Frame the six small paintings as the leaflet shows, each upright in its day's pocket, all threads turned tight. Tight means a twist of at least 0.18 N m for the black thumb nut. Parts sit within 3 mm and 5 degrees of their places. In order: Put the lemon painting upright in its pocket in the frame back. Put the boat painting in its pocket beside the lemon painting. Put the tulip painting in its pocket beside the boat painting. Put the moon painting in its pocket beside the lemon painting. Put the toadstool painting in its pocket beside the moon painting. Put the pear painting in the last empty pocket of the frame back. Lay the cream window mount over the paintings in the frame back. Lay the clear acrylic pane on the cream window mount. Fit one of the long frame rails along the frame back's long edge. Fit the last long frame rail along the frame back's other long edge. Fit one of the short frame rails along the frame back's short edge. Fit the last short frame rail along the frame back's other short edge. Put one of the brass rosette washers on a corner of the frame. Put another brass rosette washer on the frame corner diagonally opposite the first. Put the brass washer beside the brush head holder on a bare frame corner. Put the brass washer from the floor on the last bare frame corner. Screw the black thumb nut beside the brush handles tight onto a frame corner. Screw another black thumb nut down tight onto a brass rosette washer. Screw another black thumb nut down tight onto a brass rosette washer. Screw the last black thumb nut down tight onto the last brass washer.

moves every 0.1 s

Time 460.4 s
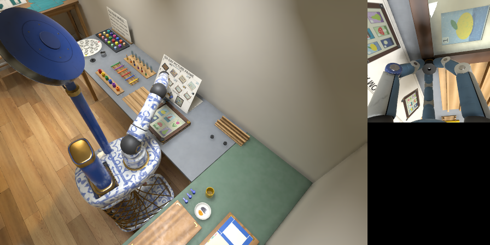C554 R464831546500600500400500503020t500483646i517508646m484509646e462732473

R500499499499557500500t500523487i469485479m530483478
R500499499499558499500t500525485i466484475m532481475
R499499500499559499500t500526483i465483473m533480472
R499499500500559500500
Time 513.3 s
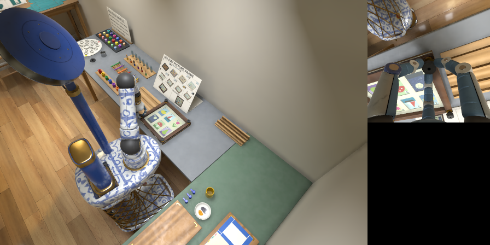C554 R418829506500600500515500599023t500481646i518509646m483509646e424700459

R500506500
R500505500
R500500500
hold
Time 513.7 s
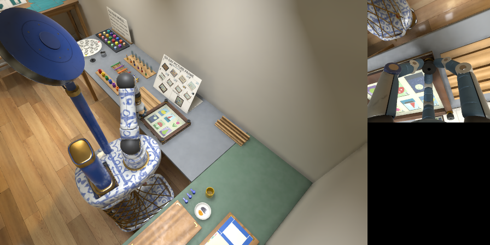C554 R418830506500600500515500599023t500481646i518509645m483509646e424701460

hold
hold
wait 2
R500500500500514500500
R500500500499530500500
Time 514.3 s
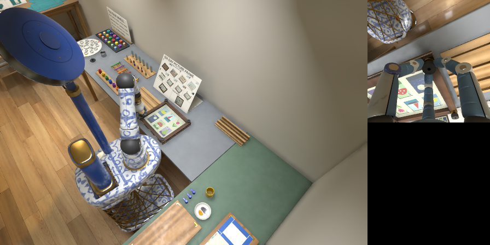C554 R418830506500600500528500596023t500481646i518509645m484509646e424701460

R500500500499544500500i493497497
R501500500500552499500
R501500500500556499500
R500500500500557499500
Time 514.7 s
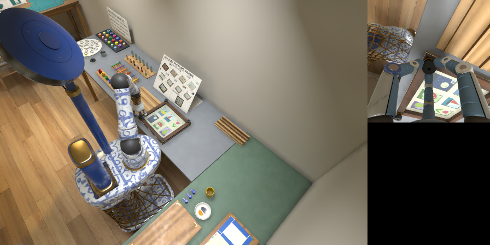C554 R418830506500600500586500551023t500481646i518509645m484509646e417701459

R501501500500557500500t500507497m505495498
R501501500500557499500
R501500500500557499500
R501500500500557499500
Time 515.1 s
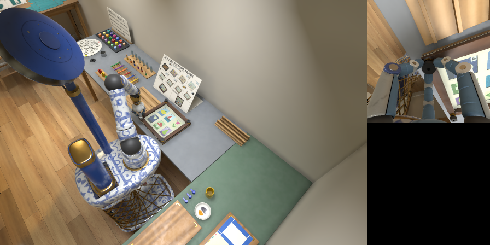C554 R417830506500600500596500471023t500480646i518509645m483509646e409702458

R501501500500558500500i493498498m506495497
R501501500500558499500
R501500500500557499500
R501500500500555499500
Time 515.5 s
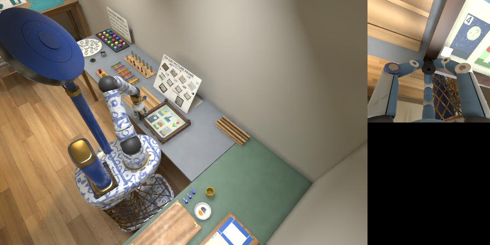C554 R417830506500600500544500410023t500480646i517510646m482509646e401704458

R501501500500548500500
R501501500500537500500t500506497i496498498m506496497
R501500500500520500500t500502499i499499499m502499499
R501500499499504500500t500499500i501500500m499500500
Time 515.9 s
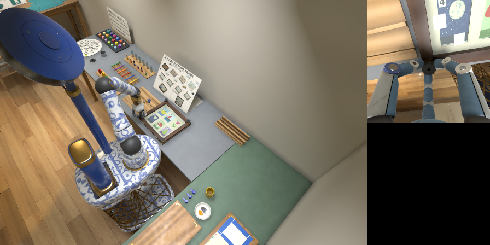C554 R417830506500600501501501400023t500481646i517510646m482509646e396706457

R501500499499487500500t500498500i501500500m499500500
R501501499500472500500t500498500i502501500m499501500
R500501500501457500500t500498500m499501500
R500500500500447500500
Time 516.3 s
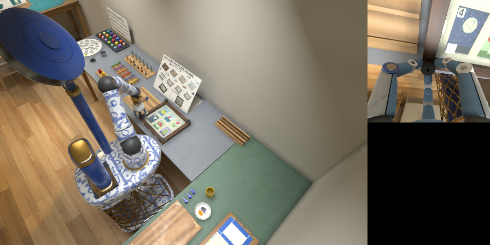C554 R418830506500600500545500411028t500478646i519511646m480510647e400705458

R500499500500443500500
R500499500500442500500i501500500m499501500
R500499499500441501500
R500500499500441501500
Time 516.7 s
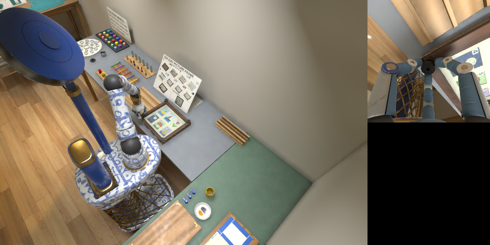C554 R418830506500600500597500475030t500477646i519511646m479511647e408703458

R500500500500442501500t500499501i501501501m500501500
R500500500500442501500m500501500
R500499500500442500500i501501501m500501500
R500499500500442500500
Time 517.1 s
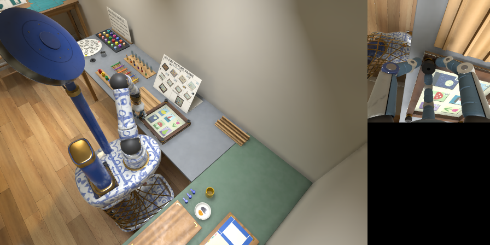C554 R418830506501600500583499556032t500476647i520512647m479512647e416701459

R500500500500442501500i501500500
R500500500500442501500
R500500500500442501500
R500499500500441501500
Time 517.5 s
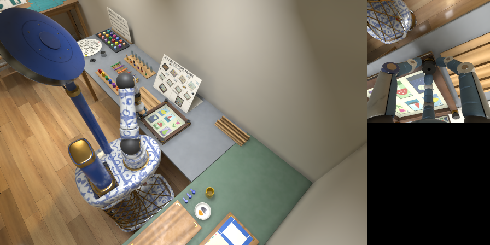C554 R418830506500600500513500599032t500476647i521512647m479512647e424701460

R500499500500441501500
R500500500500442500500
R500500499500442500500
R500500500500442501500
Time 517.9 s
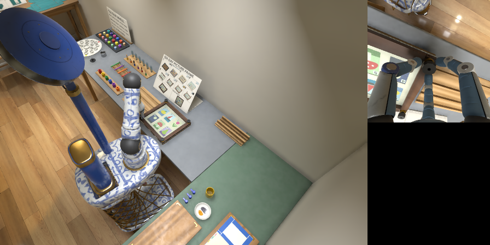C554 R418830506501600500434500575032t500476647i521512647m479512647e432702460

R501500500500442501500
R500500500500442501500e517504501
R500500499500442500500
R500499499501441500500
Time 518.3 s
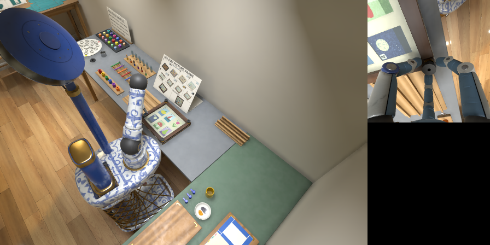C554 R418830506501600500400501500032t500476647i521512647m479512647e440704461

R500499500501441501500
R500500500500442501500
R500500500500442500500
R500500500500442500500
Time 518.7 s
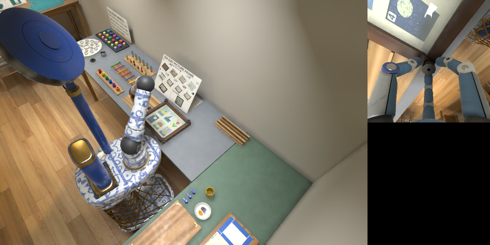C554 R418830506500600500434500425032t500476647i521512647m479512647e449707462

R500500500501442501500
R500500500501443501500t500504500i498499500m503499500
R501499500500451500500t500506500i493496500m507496500
R500499500500462500500i491495500m509495500
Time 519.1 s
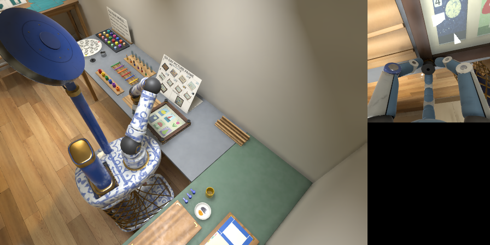C554 R418830506500600500503500400026t500480647i518510647m481510647e457711462

R500500500500478500500i495498500m502499500
Rt500503499i499499499m503499498
Rt500507497i495497497m508497496
Rt500510496i491494495m512495494
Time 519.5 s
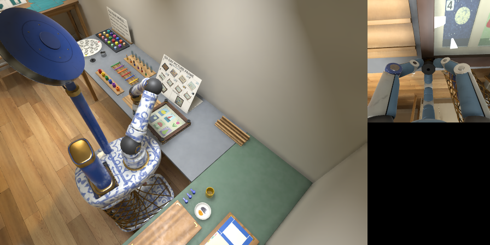C554 R418830506500600500516500401023t500480647i516509647m482510647e458713462

R500500499500502500500t500510496m513494495
R500500499500514500500
R500500499500529500500t500509496m511494495
R500501499500543500500
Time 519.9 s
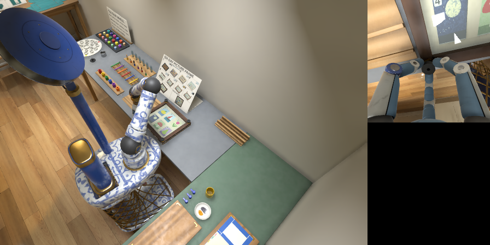C554 R418830506500600500488500401022t500481647i517508646m483511647e456711462

R500501500500553500500t500508496i491497496m509493495
R500500500499557500500t500509496i490497495m509492495
R500500500499559500500
R500501500500559499500i490497496
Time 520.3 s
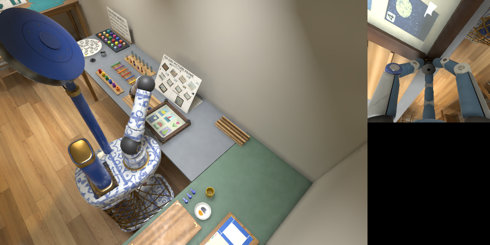C554 R418830506500600500419500442022t500481646i517508646m483511647e449707462

R500500500500559499500m509491495
R500500500499558500500
R500501500499558500500
R500501500499558499500
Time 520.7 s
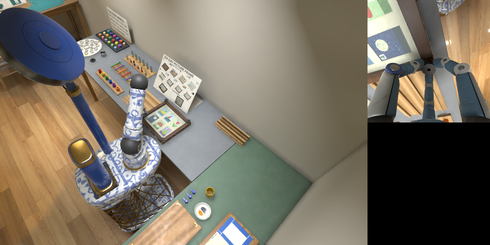C554 R418830506500600500401500512022t500481646i517509646m483511647e440704461

R500500500500559499500
R501501500500559500500
R501501500500559500500
R501501500499558499500t500508497i489497495m508490495
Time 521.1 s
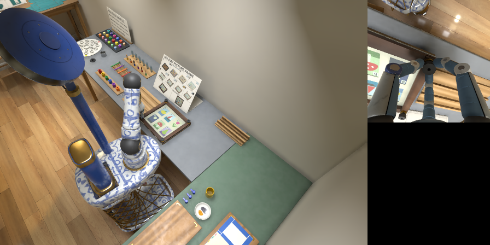C554 R418830506500600500443499582022t500481646i517509646m483511647e432702460

R501501500499558499500
R501501500500559500500
R501501500500559500500
R501501499499558499500
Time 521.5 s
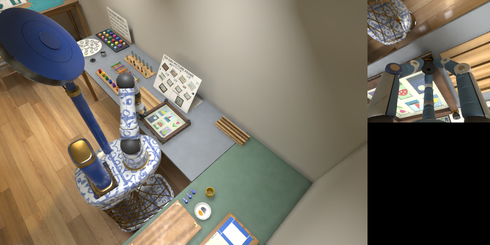C554 R417830506500600500524500597022t500481647i517509646m483510646e424701460

R501501499499558499500
R502501499500559499500
R502501499500559500500
R501501499500558500500
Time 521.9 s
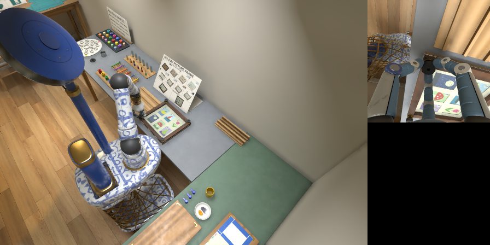C554 R417830506500600500589500546022t500480647i516509646m483509646e416701459

R501501499499558499500
R501501499499558499500
R501501499500558499500
R501501498500559499500
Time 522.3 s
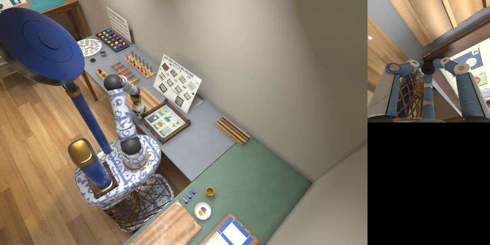C554 R418830506500600500589500454022t500480647i516509646m482509647e408703459

R500501499500559500500i491498497
R500501499500558500500
R500500499499557499500
R500500499499549499500e478508498
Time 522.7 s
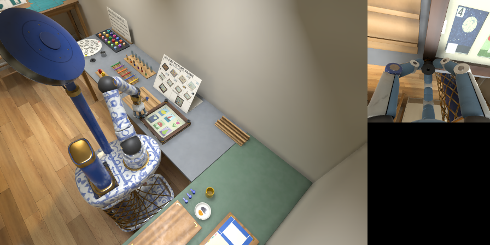C554 R418830506500600500526500403022t500480647i516509646m482509647e400705458

R500501499500538500500t500507497i494497497m507494496
R500501500500521500500t500502499i498499499m503498499
R500501500500504500500t500499500i501500500m499500500
R500500500500486500500t500498500i501501500m499500500
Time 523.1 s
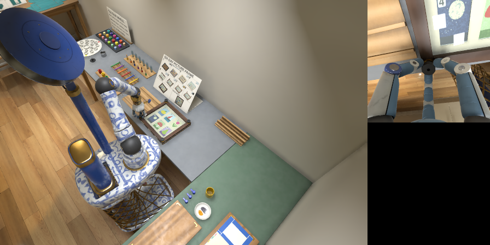C554 R418830506500600500503500400025t500479647i517509646m481510647e396707457

R500500499500472500500t500498500i501501500m498500500
R500501500500457500500t500498500i502501500m498501500
R500500500500447500500t500497500i503502500m497502500
R500499500500442500500t500497500m498501500
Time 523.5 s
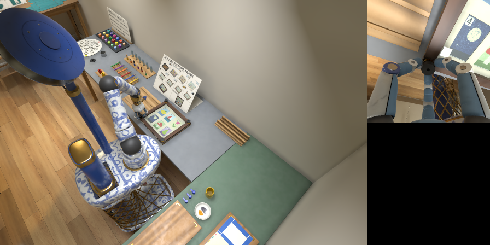C554 R418830506500600500563500422030t500476647i519511646m479511647e401705458

R500499500500441500500i502501500m499501500
R500500500500442501500m500501500
R501500500500442501500t500500499i501500500
R501500500500442501500
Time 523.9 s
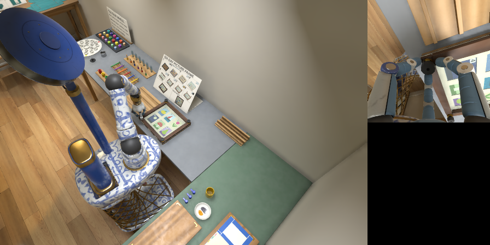C554 R418830506500600500600500496033t500475647i520512646m478512647e410702459

R500499499500442501500
R500499500500442501500
R500500500500441500500
R500500500500441500500
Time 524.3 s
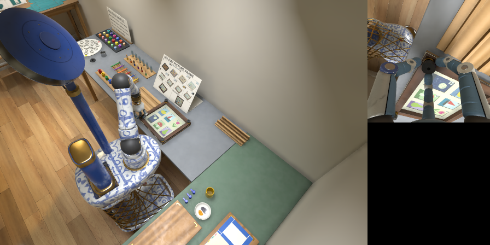C554 R418830506501600500569500573033t500475646i521512646m478512647e418701459

R500500500500442501500
R500499500500442501500
R500500500500442501500
R500500499500442501500
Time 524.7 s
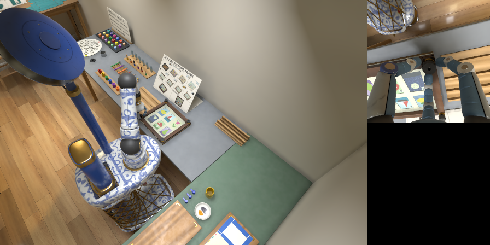C554 R418830506500600500491500600033t500475646i521512646m478512647e426701460

R500500499500442501500
R500499500500442500500
R500500500500442500500
R500500500500442501500
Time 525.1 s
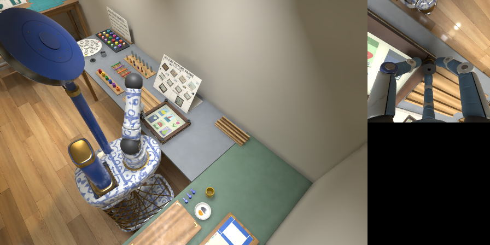C554 R418830506501600500420501560033t500475646i521512646m478512647e434703461

R500500500500442501500
R500499500501441501500
R500500500501441500500e517505501
R500500500500442500500
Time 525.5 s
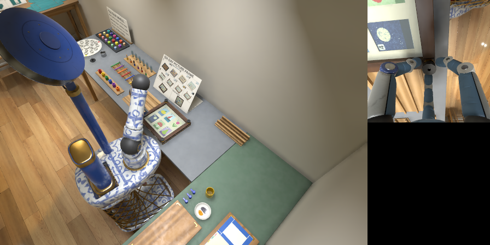C554 R418830506500600500401500489033t500475646i521512646m478512647e443705461

R500500500500442500500
R500499500500442501500
R500499499500442501500
R500500500501442501500
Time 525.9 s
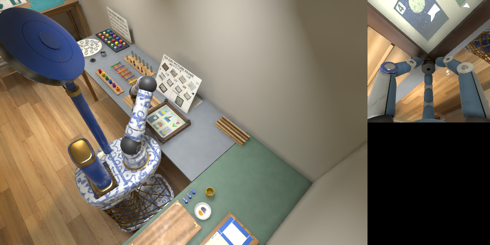C554 R418830506500600500451500413033t500475646i521512646m478512647e451708462

R500500500501443501500t500502500i498499500m504499499
R501500500500450500500t500507500i493496500m505498499
R500500500500462500500t500511500i492495500
R500500500501478500500t500507500i496498500m504498500
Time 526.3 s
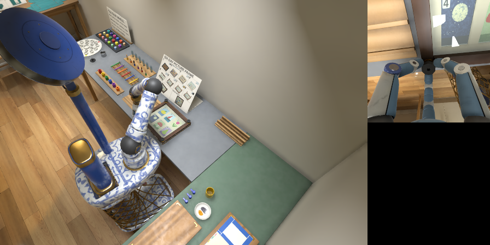C554 R418830506500600500513500401024t500480647i517510647m481511646e458713462

Rt500500499m502499499
R500500499500499500500t500503497i495496496m507497497
Rt500507496i490493494m510495495
R500500500500503500500t500507497i492495495m508496496
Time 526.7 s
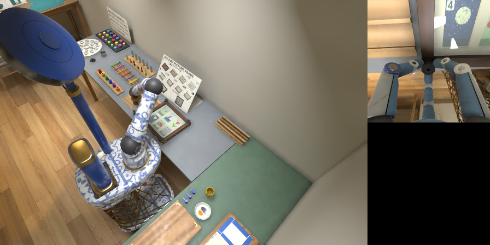C554 R418830506500600500516500401023t500480646i516509646m482510646e459713462

R500500499500514500500t500505498i495496497m506498497
R500500499500528500500
R500500500499543500500m506497498
R500500500499554500500i493498498m506495498
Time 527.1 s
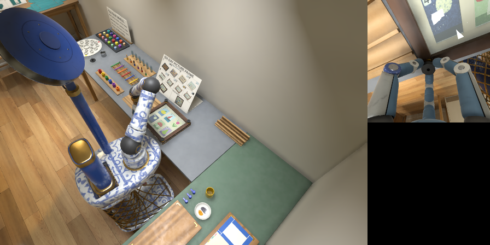C554 R418831506500600500469500405023t500480646i517508646m483511646e456711462

R500500500499558499500t500506498i492498497m506494497
R500500500500558499500i491497496m507493496
R500500500500558500500t500507497i490497496
R500500500500559500500m507492496
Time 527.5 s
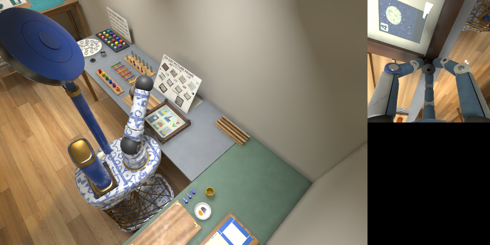C554 R418831505500600500408500460022t500481646i516508646m483511646e447706461

R500500500499559499500
R500500500499558499500t500506498
R500501500499558500500
R501500500500559500500
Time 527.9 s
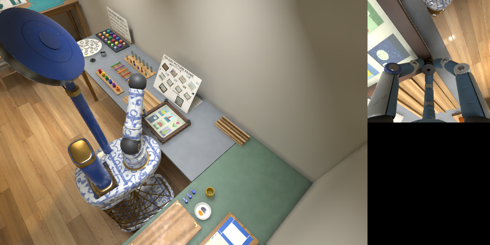C554 R417831505500600500409500542022t500481646i516509646m483511646e439704461

R501500500500559499500
R501501500499559499500
R501501500499558499500
R501501500500558500500
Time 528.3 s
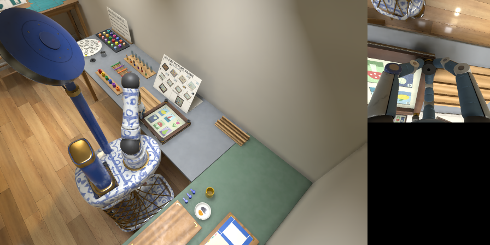C554 R417830506500600500471500596022t500481646i516509646m483511646e430702461

R502501500500559500500
R502501499499559499500
R502501499499558499500i489498496m506492497
R501501499499558499500
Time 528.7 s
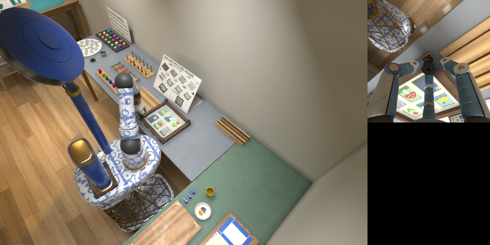C554 R417830506500600500553500585022t500480646i516508646m484510646e422701460

R502501499500559500500
R501501499500559500500
R501501498499559499500
R501501498499558499500
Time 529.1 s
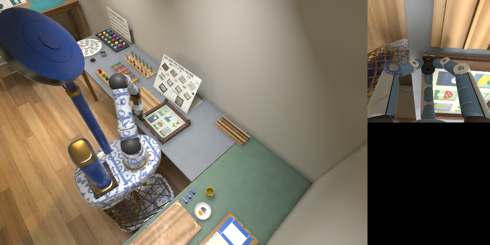C554 R418830506500600500597500526022t500480646i516508646m483510646e415702459

R501501498499558499500
R501501498500558500500e476505498
R500501498500558500500
R500501498499559499500i492498496m507493496
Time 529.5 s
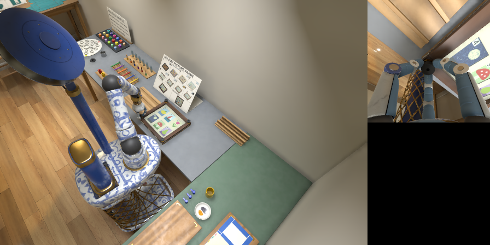C554 R418830506500600501577501436022t500480646i515509646m482509646e405703458

R500501499499559499500
R500501499499557499500
R500501499500549500500
R500500499500538500500t500506498i494498498m506495497
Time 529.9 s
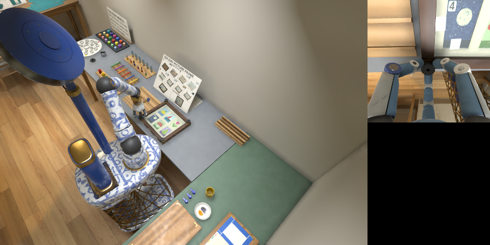C554 R418830506500600500512500401022t500480646i515509646m482510646e397706458

R500500500500520500500t500502499i498499499m502498499
R499501500500504499500t500499500i501500500m499500500
R500501500500487499500t500498500i501501500m499500500
R500500500500472500500t500498500i501501500m498500500
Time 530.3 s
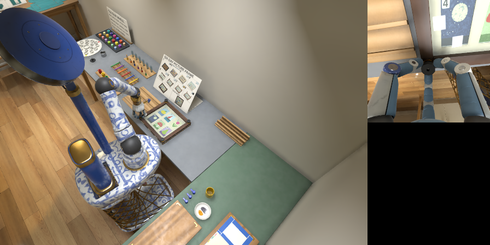C554 R418831506500600500513500401026t500478647i517510646m481510646e396707457

R500500500500457501500t500498500i502501500m498501500
R500500499500447501500t500498500i502501500
R500500500500443500500
R500500500500442500500i502501500
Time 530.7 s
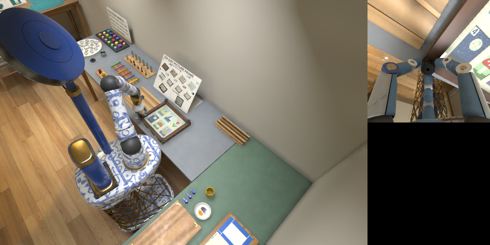C554 R418831506500600500578500437030t500476647i519511646m479511646e403704458

R500499500500441500500t500499500i502501500m500501500
R500499499500441501500i502501500
R500500500500442501500
R501500500500442501500
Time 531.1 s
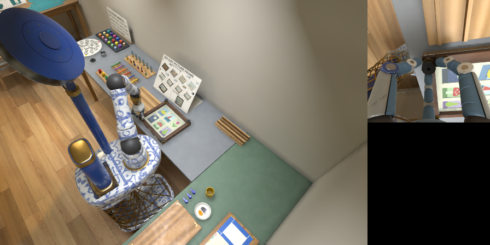C554 R418831506500600500599500517032t500476647i520512646m479512646e411702459

R500499500500442501500
R500499500500442501500
R500500500500442501500i501500500
R500500500500442501500
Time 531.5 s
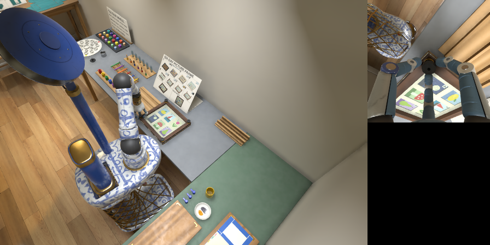C554 R418831506500600500561500579032t500476647i521512646m479512646e420702460

R500500500500442500500
R501499500501442500500
R500500499500441501500
R500500499500442501500
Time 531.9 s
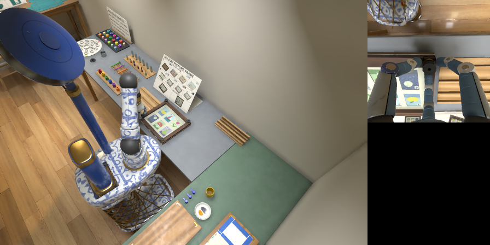C554 R418831506500600500470500596033t500476647i521512646m479512646e428702460

R500500500500442501500
R500499500500442501500
R500499500500442500500
R500500500501441500500
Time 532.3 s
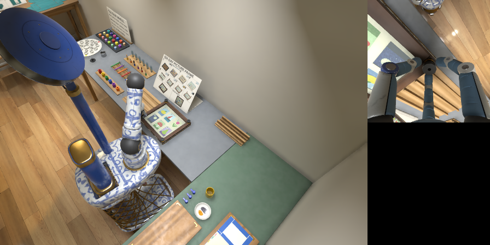C554 R418831506500600500414500551033t500476647i521512646m479512646e436703461

R500500500501441501500
R501500500500442501500
R501499500500442500500
R499500500500442500500
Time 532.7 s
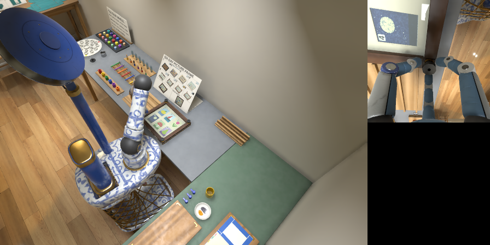C554 R418831506500600500409500459033t500476647i521512646m479512646e445706462

R499500500501442501500
R500500500501441501500
R501499499500441500500
R500500499500443500500t500503500i498499500m502499500
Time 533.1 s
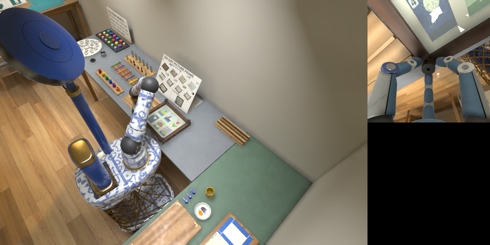C554 R418830506500600500471500404033t500476647i521512646m479512646e454710462

R500500500500451501500t500509500i493496500m507496500
R500500500501462501500t500502500i499499500m502499500
R500500500501479500500t500504498i494497498m506497498
R500500499500492500500t500506496i492496496m510495495
